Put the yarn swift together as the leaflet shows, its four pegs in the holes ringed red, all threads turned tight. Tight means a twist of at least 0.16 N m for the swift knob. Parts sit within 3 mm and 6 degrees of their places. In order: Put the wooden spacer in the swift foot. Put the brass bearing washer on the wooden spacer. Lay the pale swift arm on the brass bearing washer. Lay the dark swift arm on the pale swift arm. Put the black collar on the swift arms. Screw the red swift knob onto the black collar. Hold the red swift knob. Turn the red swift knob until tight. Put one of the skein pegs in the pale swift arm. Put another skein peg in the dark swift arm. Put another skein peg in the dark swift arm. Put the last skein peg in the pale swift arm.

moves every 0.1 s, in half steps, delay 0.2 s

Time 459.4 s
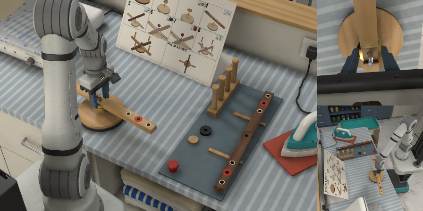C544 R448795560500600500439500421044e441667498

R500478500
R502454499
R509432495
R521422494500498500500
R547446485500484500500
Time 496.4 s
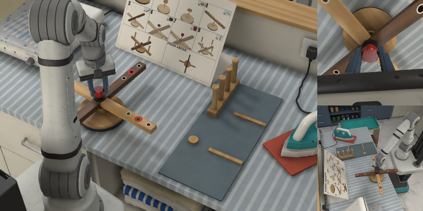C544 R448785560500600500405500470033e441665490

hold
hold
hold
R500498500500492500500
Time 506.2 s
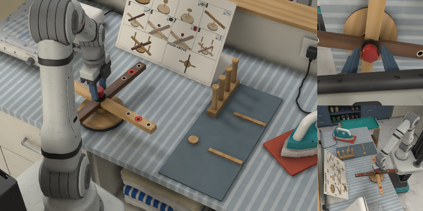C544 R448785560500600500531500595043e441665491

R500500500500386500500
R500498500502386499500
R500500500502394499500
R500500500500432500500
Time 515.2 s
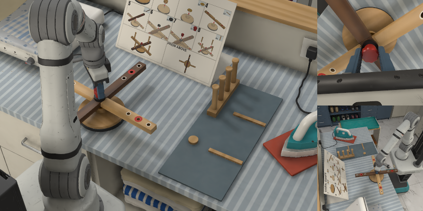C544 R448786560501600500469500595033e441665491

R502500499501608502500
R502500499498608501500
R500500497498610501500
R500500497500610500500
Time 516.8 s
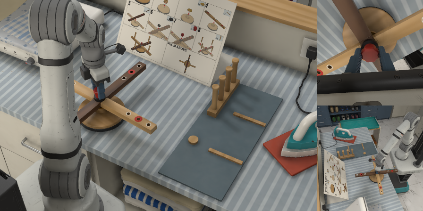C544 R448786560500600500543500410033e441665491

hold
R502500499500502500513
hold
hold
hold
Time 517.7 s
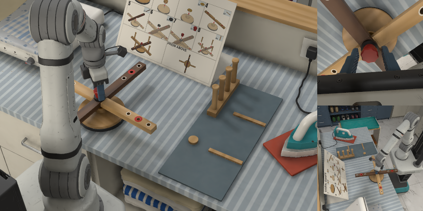C544 R448786560500600500535500406046e441665491

R503458500
R525448496503496495500
R552450492508490488500
R581470486510486484500
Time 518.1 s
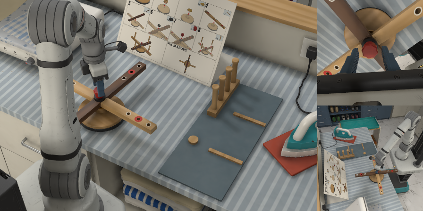C544 R449780560500600500536500407046e440664488

R602490483509484483500
R610502484509484483500
R613502484509486483500
R613500481511486481500
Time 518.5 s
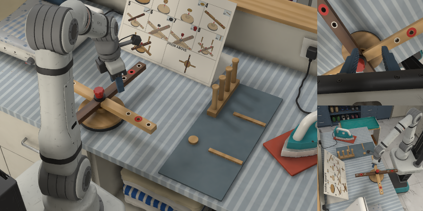C544 R467775557510599508545502411046e442662480

R613500481511484481500
R612500483511484481500
R613502484511486481500
R613502484511486481500
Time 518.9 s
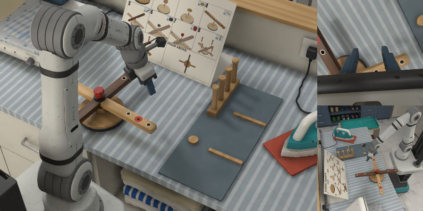C544 R490775554521596517555503417046e446661477

R612500483511484481500
R609498482511486481500
R602500483509488483500
R582500488506490485500
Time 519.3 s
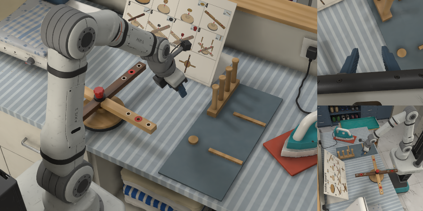C544 R514775551530591528565502424046e451662478

R559500491504492489500
R532498495
hold
hold
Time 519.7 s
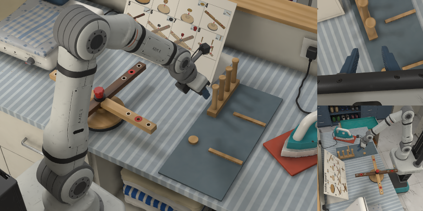C544 R529775549535587534570500428046e457663479

hold
hold
R510514510
R522528521
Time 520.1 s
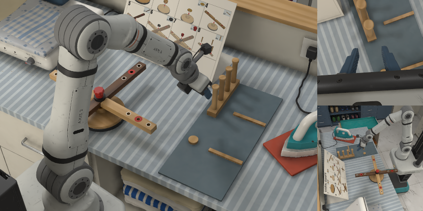C544 R529775548535587534570500428046e458664479

R537546534
R544554539502500499500
R540554534
R531548526
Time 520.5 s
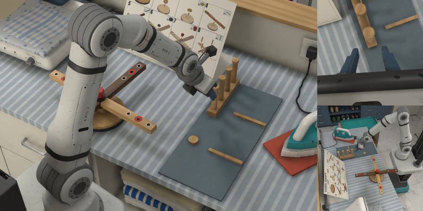C544 R535782554535587534570500428046e464666485

R519540518
R513532513
R508518507
hold
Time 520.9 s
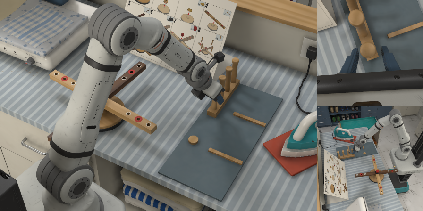C544 R541792559536587534570500428046e473673493

hold
hold
R498500501500500500460
R500500500500500500460
R500500500500500500460
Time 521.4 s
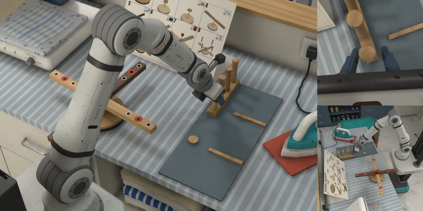C544 R541793560536587535570500428046e475674495

R500500500500500500460
R500500500500500500467
hold
hold
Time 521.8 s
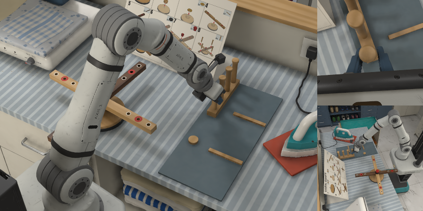C544 R541794560536587535570500428024e475674495

hold
R500496500
R500482500
R497462500
R496442501
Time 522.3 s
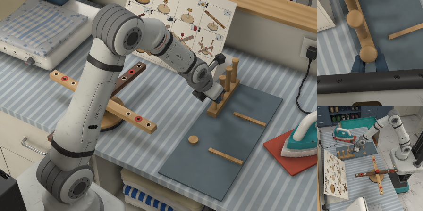C544 R541793560536587535570500428017e475674495

R487430503
R463428509
R436434516
R412452521
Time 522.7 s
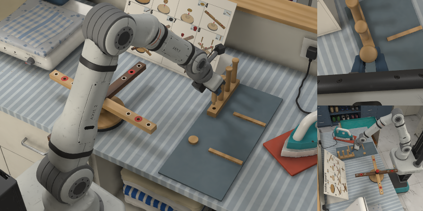C544 R539781560536587535570500428017e467669489

R400472529
R396484530
R394484528
R394484528
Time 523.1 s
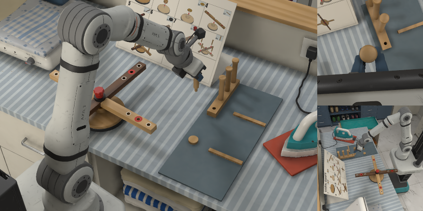C544 R524772564536587535570499428017e457665485

R394486528
R393486529
R393486529
R394486528
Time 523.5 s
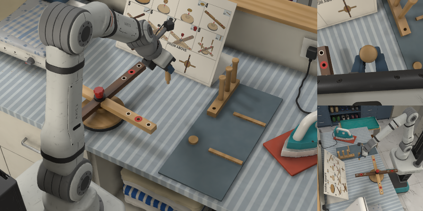C544 R501769570537586535570499428017e448663482

R394486528
R394488528
R393492526
R392498525500500503500
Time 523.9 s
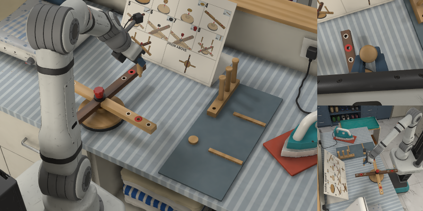C544 R476765576537586534569499428017e440662480

R392502522
R393508519
R391514518
R391518518
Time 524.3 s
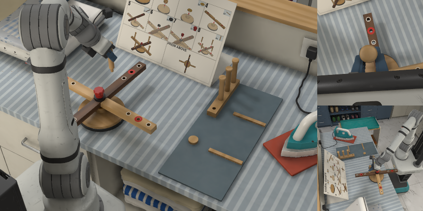C544 R456765580536587535569500428017e437662482

R393522516
R398524513
R405524512
R431528509
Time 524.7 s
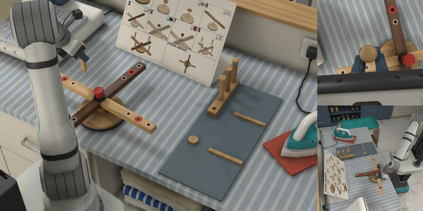C544 R433768583536587535569500428017e430664489

R459530507
R484520502
R496506501
hold
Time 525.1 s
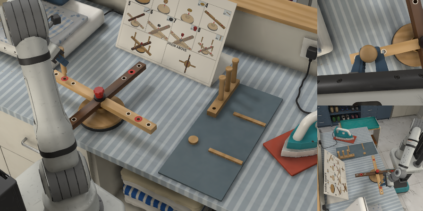C544 R418774585536587534569500428017e423667495

hold
hold
hold
R500504500
R502508499
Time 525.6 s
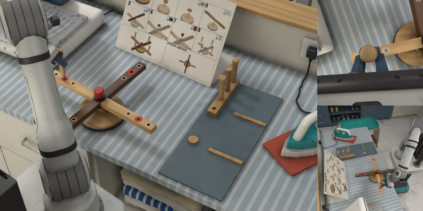C544 R417775585536587535570500428017e423668496

R502512499
R500512500
R500508500
hold
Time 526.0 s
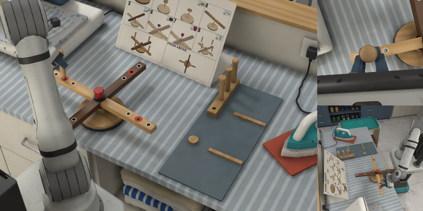C544 R418776585536587535570500428017e423668497

hold
hold
R500508500
R500518500
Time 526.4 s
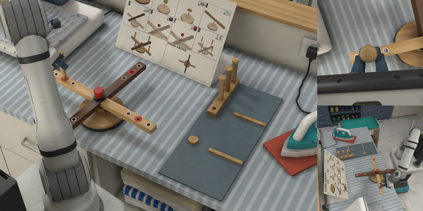C544 R418777585536587535570500428017e423668497

R500520500
R500516500
hold
R500500500
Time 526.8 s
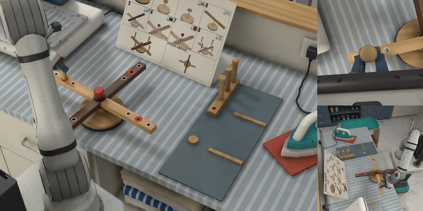C544 R418781585536587534570500428017e422669499

R500496500
hold
hold
hold
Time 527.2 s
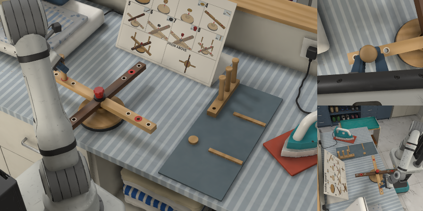C544 R418781585536587535570500428017e422669499

R500500500500500500529
hold
hold
hold
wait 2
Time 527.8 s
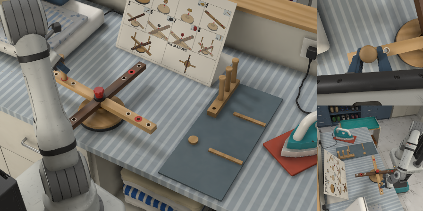C544 R418781585536587535570500428030e422669499

hold
hold
R499488498
R496466498
R493438495
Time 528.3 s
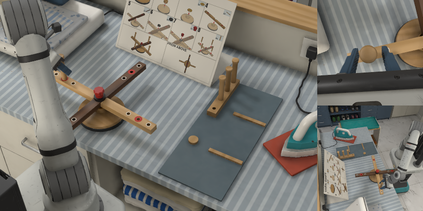C544 R418781585536587534570500428046e422669499

R494414492
R500402490
R513402487
R540428483
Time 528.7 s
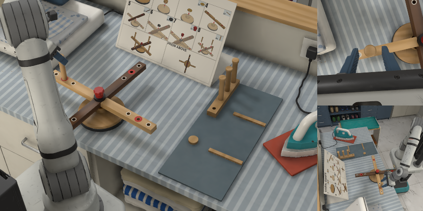C544 R416766584536587535570500428046e424666492

R576472480500498500500
R601508479
R608520478
R608520478
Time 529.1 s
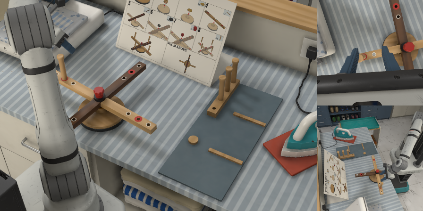C544 R431756580535587535570500429046e431662480

R607518476
R607518476
R608520478
R608520478
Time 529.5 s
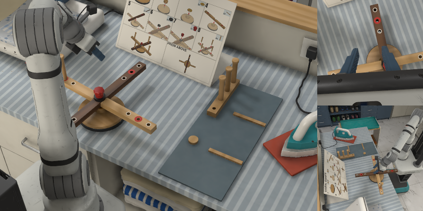C544 R450759576535587535570500429046e435661476

R608518478
R607518476
R607520476500498497500
R608520478
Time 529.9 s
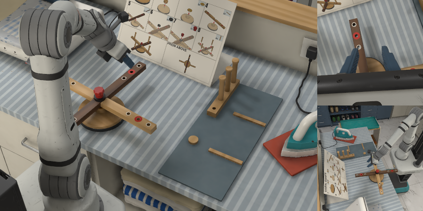C544 R473763572535587535570500429046e439661475

R608520478
R608518478
R608518478
R608518478500500500500
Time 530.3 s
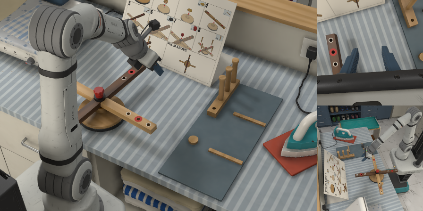C544 R496768567535587535571500430046e445661477

R608520478
R608518478
R603518479
R590516482
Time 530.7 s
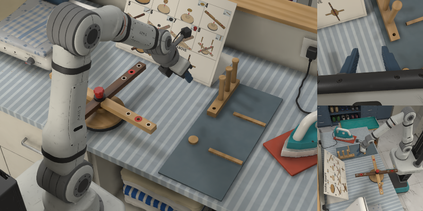C544 R518772563534587536571501430046e453663482

R568512486
R541508490
R516502495
hold
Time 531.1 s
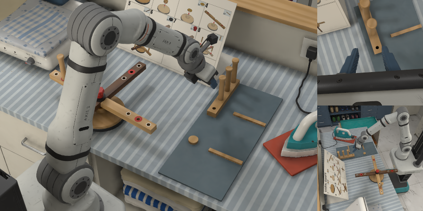C544 R536775559534587536571501430046e464667486

hold
R500500500
R505508506
R515520516
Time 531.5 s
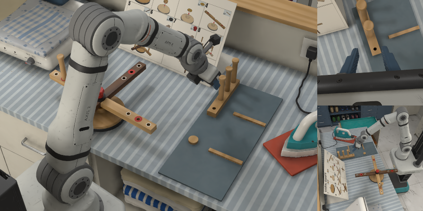C544 R536775559535587536571500430046e464667486

R527534527
R539550536
R540554537499498498500
R533552532
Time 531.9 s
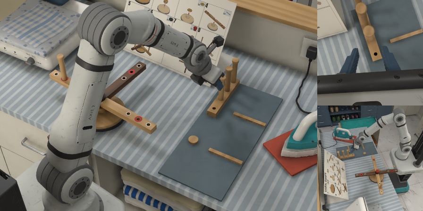C544 R542782564534587535571500430046e471672493

R523542523
R517534518
R512524511
R504512505
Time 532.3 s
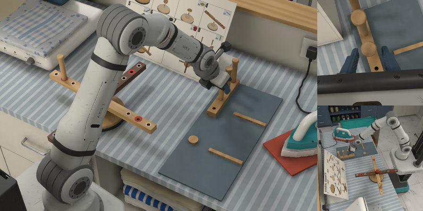C544 R547791570535587535572500430046e477677499

R500502500
hold
hold
R500500500500500500460
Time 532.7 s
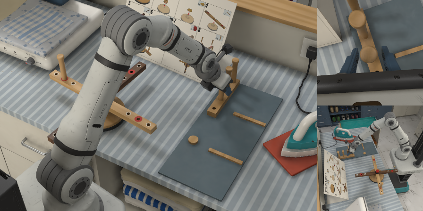C544 R548793571535587535572500430046e479679501

R499500498500500500460
R499500498500500500460
R500498500500500500461
hold
hold
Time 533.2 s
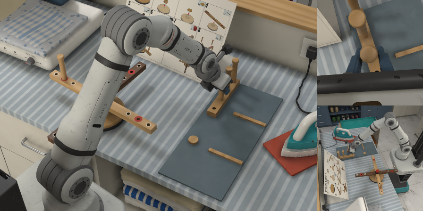C544 R548794571535587535572500430026e479679501

hold
hold
R500490500
R500474500
R497456500
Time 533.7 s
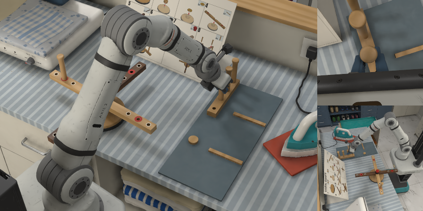C544 R548793571535587535572500430017e479679501

R494440499
R481430505
R457426514
R431436522
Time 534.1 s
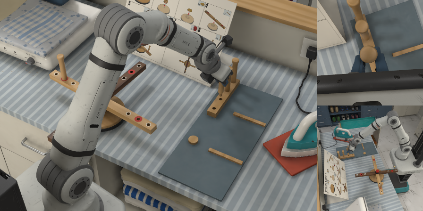C544 R547783571535587535572499430017e476676498

R412456527
R402474532
R400482531
R398486533501500502500
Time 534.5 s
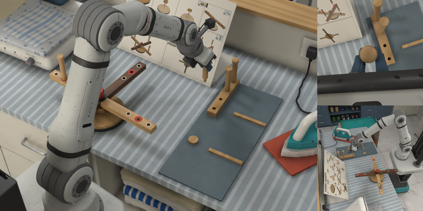C544 R532771575535587535572499430017e465670493

R398488533
R398492533
R398498530
R398502530
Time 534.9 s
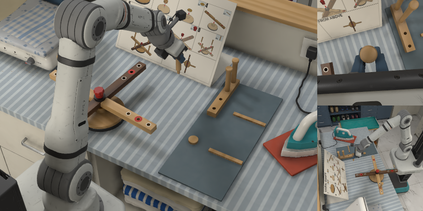C544 R510769582535587536572500430017e455667492

R398508533
R400512531
R404512530
R422516524
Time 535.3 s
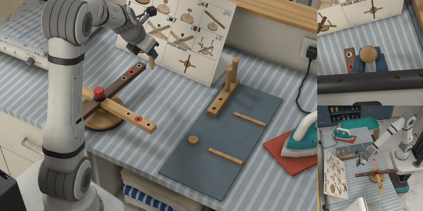C544 R488769588535587536572500430017e448666493

R448524516
R473524508
R491514502
hold
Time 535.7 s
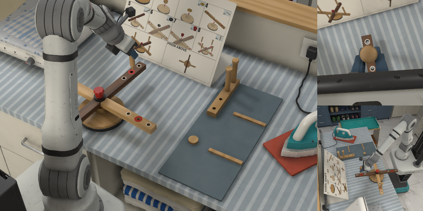C544 R474774592535587535572500430017e443667497

hold
hold
R501502502
R500508503
R498512501
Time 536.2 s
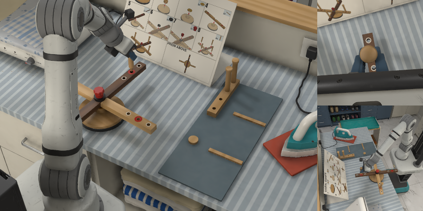C544 R474775593535587536572500430017e443668498

R500512500
R502508499
hold
hold
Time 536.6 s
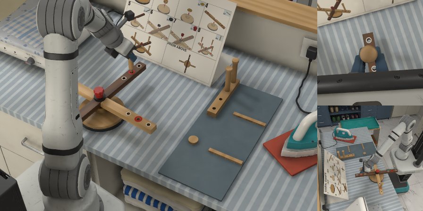C544 R474777593535587536572500430017e443668499

R500500500
R500502500
R500508500
R500516500
R500520500
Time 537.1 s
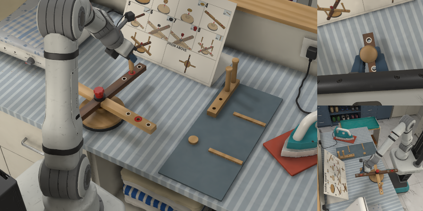C544 R474777593535587536572500430017e443668500

R501520502
hold
R502498499
hold
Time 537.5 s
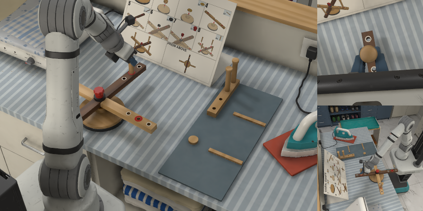C544 R474781593535587535572500430017e443669502

hold
hold
hold
hold
